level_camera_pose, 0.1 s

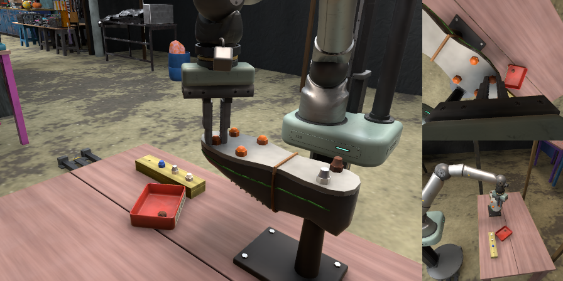R 12 215 517, 0 100 0, -99 0 -15, 15. Base. Camera 430, 1 40 92, 100 -2 0
R503554379500600500401500485015 B500500500

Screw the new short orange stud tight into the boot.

R503554379500600500405500533000
